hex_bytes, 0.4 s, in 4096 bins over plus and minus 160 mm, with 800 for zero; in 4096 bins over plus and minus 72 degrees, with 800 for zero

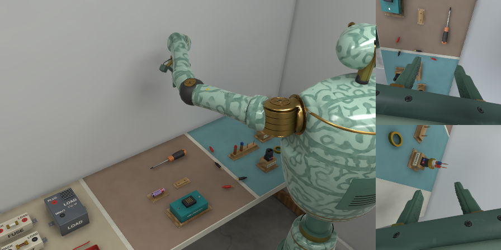R 632 1131 1603, -82 48 32, -53 -84 -9, 58. L -12 930 1449, 2 100 3, -52 -1 85, 62. Base. Camera 1373, 1 61 79, 100 -2 0

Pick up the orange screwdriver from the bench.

8AA84179D7DF8B740379A82982C7A081781D7BF7097FF801801
